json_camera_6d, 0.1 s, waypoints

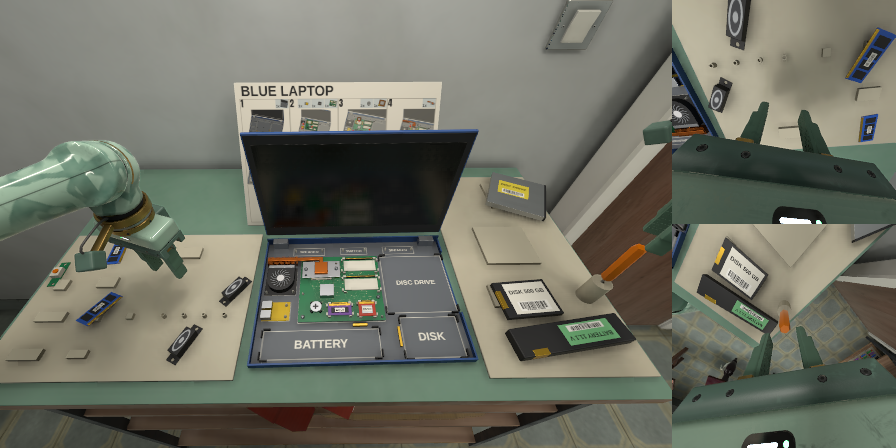R 469 18 429, 1 68 73, 54 -62 57, 34. L -301 76 526, 1 68 74, -95 -23 22, 42. Base. Head -1 47. Camera 508, 0 -68 -73
{"right": {"position": [0.469, 0.018, 0.429], "rotation": [-0.843, -0.392, 0.369, 0.538, -0.620, 0.571], "gripper": 0.034}, "left": {"position": [-0.301, 0.076, 0.526], "rotation": [-0.317, 0.699, -0.641, -0.949, -0.227, 0.221], "gripper": 0.042}, "base": [0.000, 0.000, 0.000], "head": [-0.014, 0.825]}

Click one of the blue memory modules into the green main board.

{"right": {"position": [0.468, 0.018, 0.429], "rotation": [-0.835, -0.397, 0.382, 0.551, -0.616, 0.563], "gripper": 0.034}, "left": {"position": [-0.386, 0.067, 0.535], "rotation": [-0.001, 0.735, -0.678, -1.000, -0.003, -0.001], "gripper": 0.042}, "base": [0.000, 0.000, 0.000], "head": [-0.031, 0.834]}
